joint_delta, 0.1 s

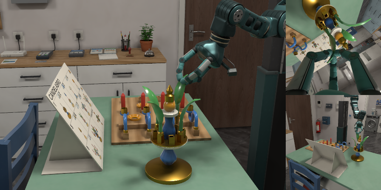R joints 55 57 52 -16 -102 1, 419 -597 288, 21 -73 -65, 49 -49 72, 3, tips 0 -11 152, 8 5 150, -7 4 150. Torso joints 833. Base. Camera 1375 -776 571, -94 5 -32, 6 100 -1

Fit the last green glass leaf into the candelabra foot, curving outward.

R500497491501512503508t500530478i487480486m510481489 B500500500
